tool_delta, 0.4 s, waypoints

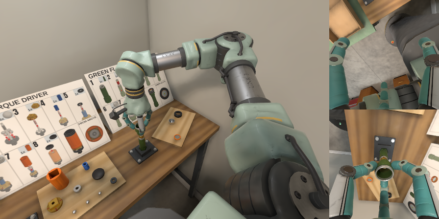R -93 426 420, 0 100 0, -32 0 95, 34, tips 0 -24 146, 22 13 146, -22 13 146. L -293 214 -61, 0 100 0, 72 0 70, 142, tips 0 82 147, 71 -41 147, -71 -41 147. Base. Head -44 39. Camera 580, 0 63 78, 100 0 0

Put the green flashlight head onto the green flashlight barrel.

R500499507500500500485t500509497i489492495m512494495 L500500500500500500500 B500500500
